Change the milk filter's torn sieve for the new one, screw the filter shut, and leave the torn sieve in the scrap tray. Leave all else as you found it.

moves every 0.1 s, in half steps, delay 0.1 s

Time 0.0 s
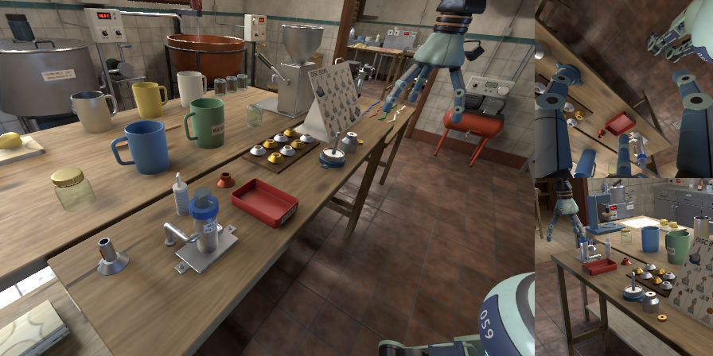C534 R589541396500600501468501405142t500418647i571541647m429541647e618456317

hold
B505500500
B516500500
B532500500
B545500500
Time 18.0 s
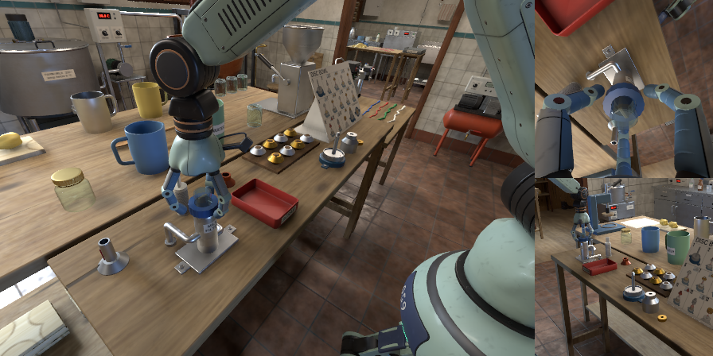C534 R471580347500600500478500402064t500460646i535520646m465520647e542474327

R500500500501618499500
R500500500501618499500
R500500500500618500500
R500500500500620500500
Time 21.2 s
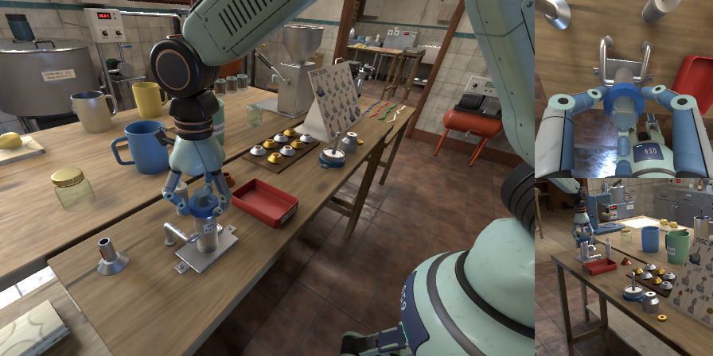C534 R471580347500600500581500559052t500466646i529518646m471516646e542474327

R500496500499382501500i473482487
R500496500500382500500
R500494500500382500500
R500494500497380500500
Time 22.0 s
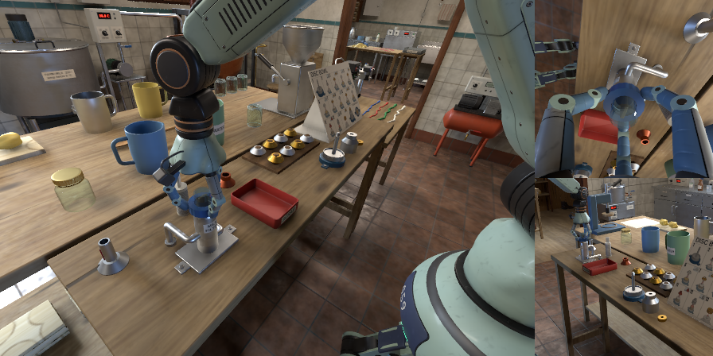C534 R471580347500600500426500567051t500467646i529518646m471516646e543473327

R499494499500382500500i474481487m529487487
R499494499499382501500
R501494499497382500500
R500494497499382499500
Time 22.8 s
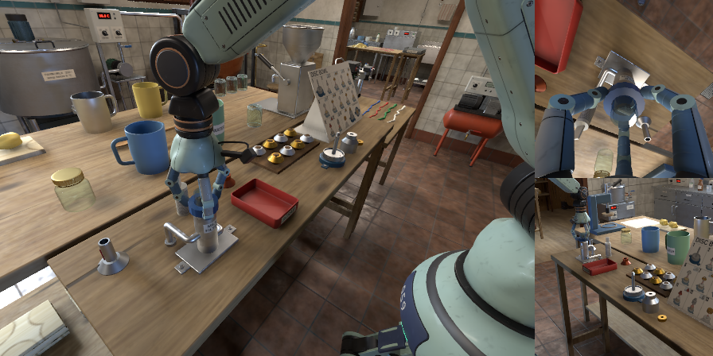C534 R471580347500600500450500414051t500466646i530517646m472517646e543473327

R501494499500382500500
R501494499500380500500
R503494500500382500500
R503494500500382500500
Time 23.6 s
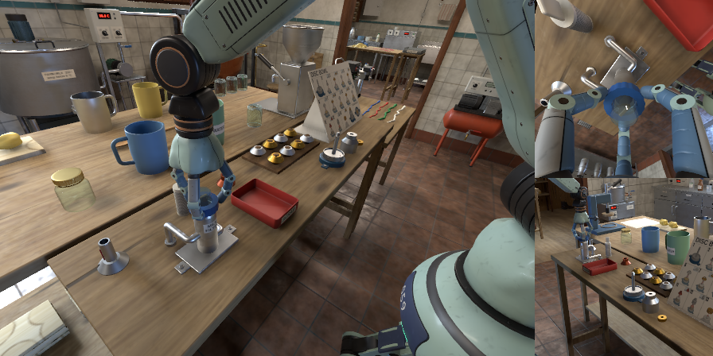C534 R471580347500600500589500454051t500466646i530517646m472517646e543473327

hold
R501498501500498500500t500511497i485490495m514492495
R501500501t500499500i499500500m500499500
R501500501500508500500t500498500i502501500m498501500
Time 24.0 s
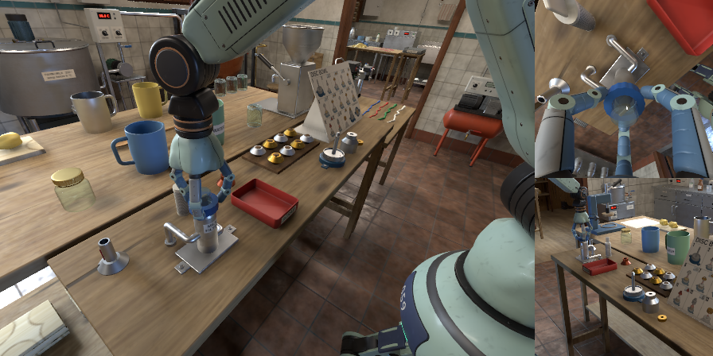C534 R471580347500600500590500457052t500466646i530517646m472517646e543473327

R500500500500526500500t500496500i504502500m497502500
R500500500500562500500t500496500i504502500m497502500
R500500500500596500500
R500500500501608499500t500499500m497502500
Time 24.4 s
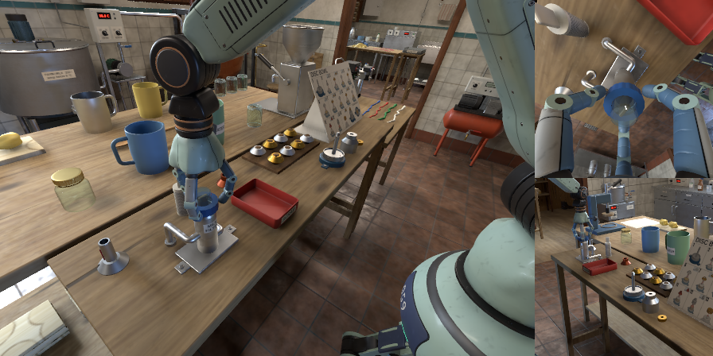C534 R471580347500600500578500437060t500462646i534519647m468519647e543473327

R500500500501610499500t500499500
R500500500500612500500
R500500500500610500500
R500500500500610500500
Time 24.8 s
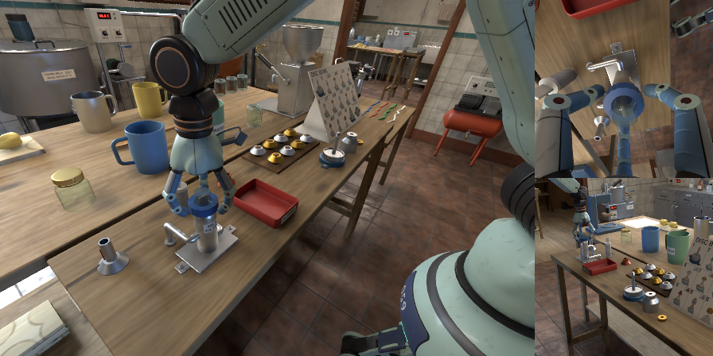C534 R471580347500600500506500400064t500460646i535520647m466520647e543473327

R500500500501610499500
R500500500501610499500
R500500500500612500500
R500500500500612500500
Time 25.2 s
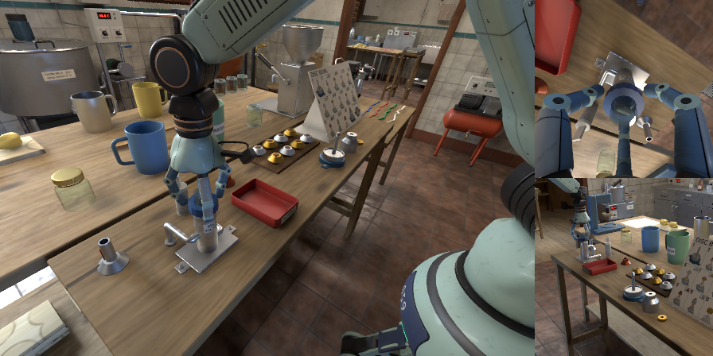C534 R471580347500600500430500428065t500460646i535520647m465520647e543473327

R500500500500604500500
R500500500500564500500
R500500500500522500500
hold
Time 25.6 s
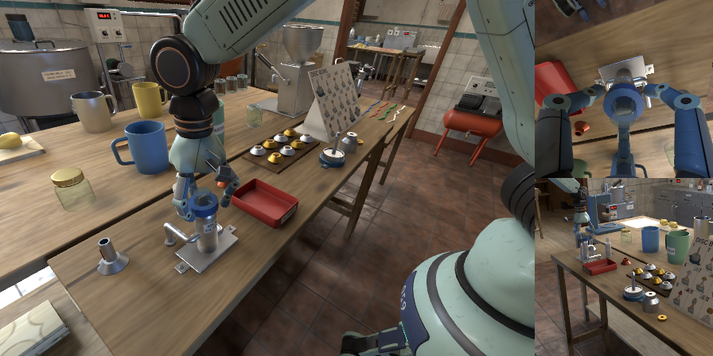C534 R471580347500600500401500490065t500460646i535520647m465520647e543473327

hold
R500500500500494500500t500504500i495498500m504497500
R500500500500490500500
R500500500500486500500t500504500i495498500m504497500
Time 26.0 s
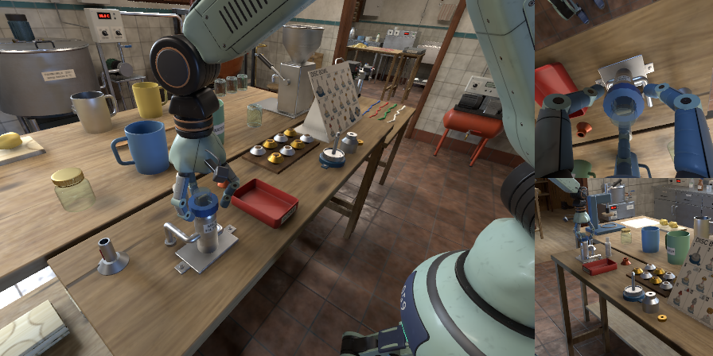C534 R471580347500600500401500490063t500461646i534520647m466520647e543473327

R500500500500474500500t500504500i496497500m504497500
R500500500500440500500t500504500i496497500m500501500
R500500500500408500500t500507498i490493497m511495497
R500498500500394500500t500516494i480487491m522488491
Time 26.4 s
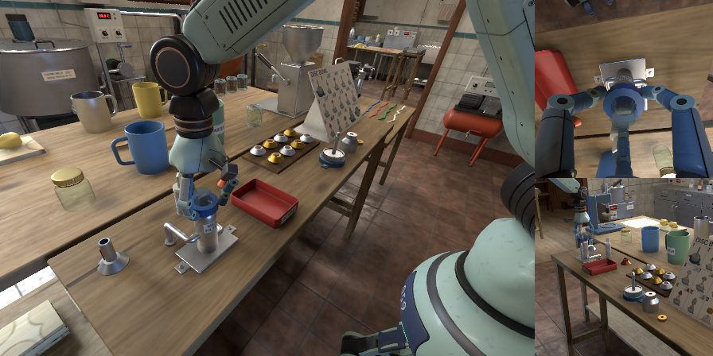C534 R471580347500600500406500466055t500464647i530518647m468518647e543473327

R500498500499388501500t500523491i472483485m530483485
R500496500499388501500m529484486
R500494500500390500500m528484487
R499494499500390500500
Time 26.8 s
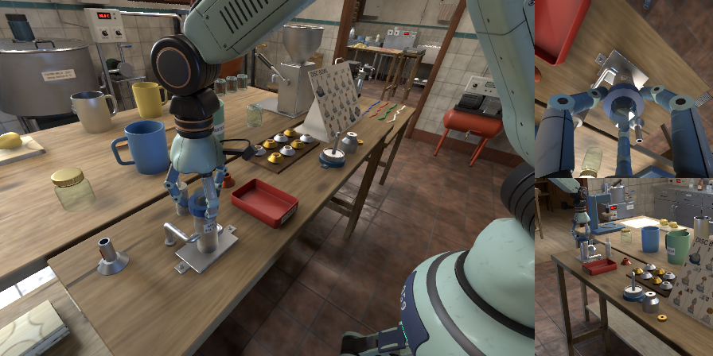C534 R471580347500600500460500408052t500466646i528517646m470517646e543473327

R499492499499388501500
R500492500499390501500
R500494500500390500500
R500498500500390500500
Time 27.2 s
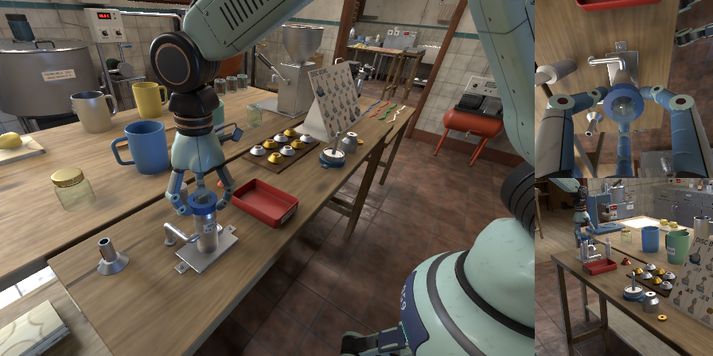C534 R471579347499600500540500408051t500466646i529516646m471517646e543473327

R500500500500396500500
R501500501500436500500
hold
hold
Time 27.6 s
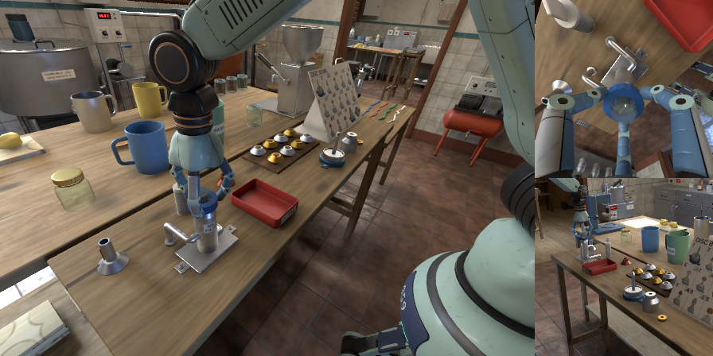C534 R471578347500600500589500455051t500466646i529516646m471517646e543473327

R500500500500500500500i472485487m527483487
hold
Rt500517494i479488491m521487491
R501504499t500506499i493496498m508495498
R501510499t500499500i501500500m500501500
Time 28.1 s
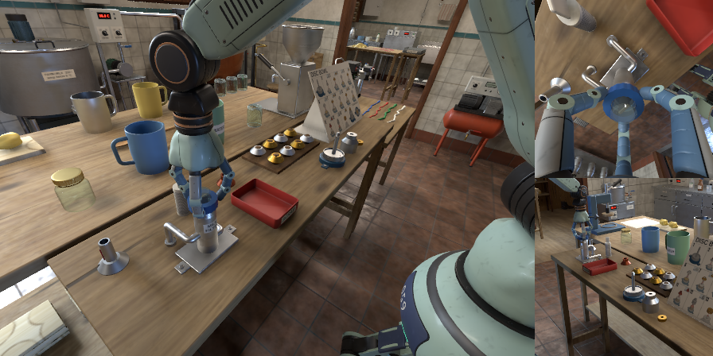C534 R471578347500600500590500457052t500466646i528517646m470517646e543473327

R500508500500498500500t500497500i503501500m498502500
Rt500497500i503501500m497502500
R499496499500510500500
R499492499500526500500t500499500i502501500
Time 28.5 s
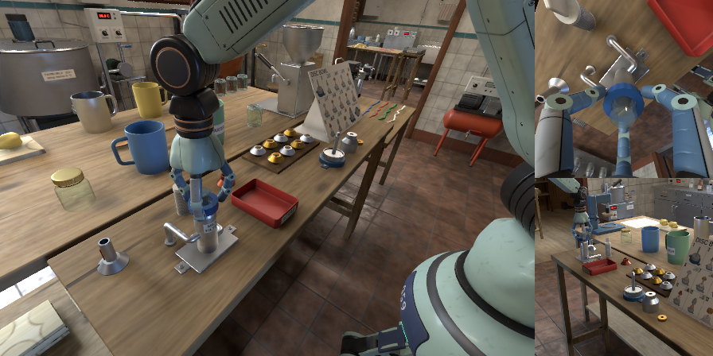C534 R471580347500600500590500457058t500463646i532518646m468519646e543473327

R500486500500544500500
R501480501500554500500i501501500m499500500
R500478500500554500500
R500480500500546500500t500499500
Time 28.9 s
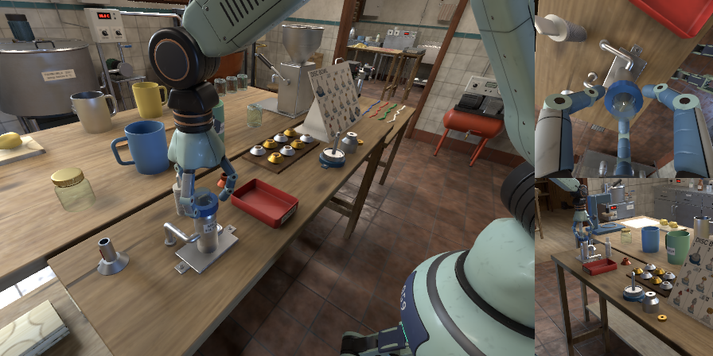C534 R471577347500600500574500433061t500462646i533519646m467519646e544472327

R500488500500528500500
hold
Ri501501500
hold
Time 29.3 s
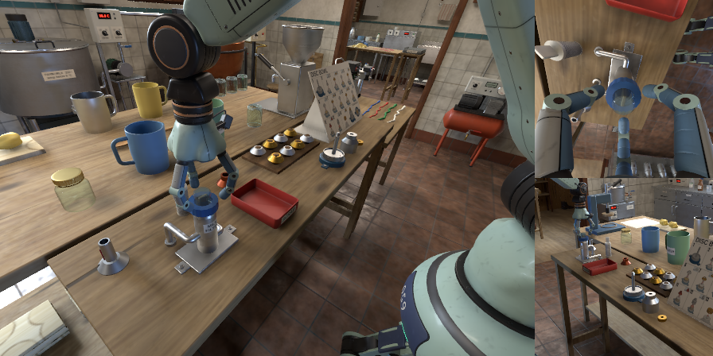C534 R471574347499600500557500418062t500461646i534519646m466519646e545471326

Rt500504500i496498500m504498500
Ri496498500
Rt500504500i496498500m504498500
Rt500504500i496498500m504498500
Rt500504500i496498500m504498500
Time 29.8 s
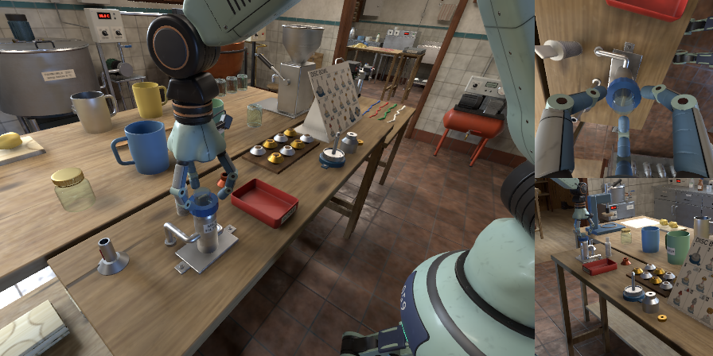C534 R471574347500600500558500418054t500465646i531518646m470517646e545471326

Rt500504500i496498500m504498500
Rt500504500i496498500m504498500
Rt500504500i496498500m504498500
Rt500504500i496498500m504498500
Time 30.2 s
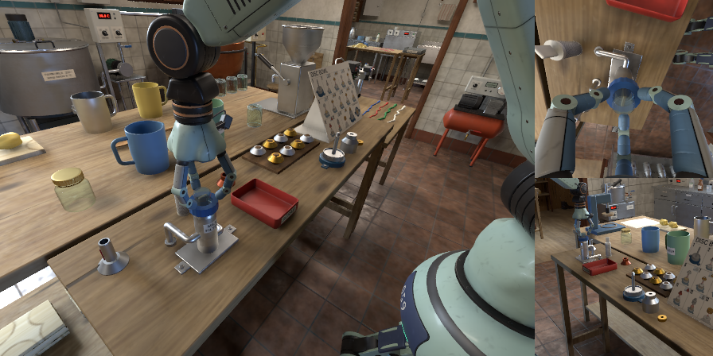C534 R471574347500600500558500418044t500470646i526515646m474515646e545471326

Rt500504500i496498500m504498500
Rt500504500i496498500m504497500
Rt500504500i496497500m504497500
Rt500504500i496497500m504497500
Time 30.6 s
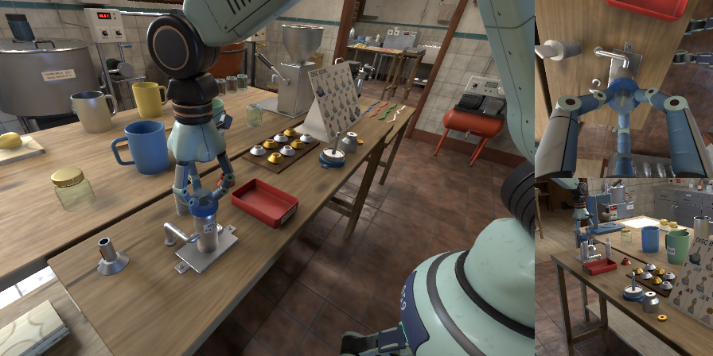C534 R471574347500600500558500418034t500475646i522513646m479513646e545471326

Rt500499500i499499500m499500500
Rt500505498i494496497m507496497
Rt500511496i487492493m514492493
Rt500513495i485491492m517491492
R500496500500498500500t500510496i488493494m512493494
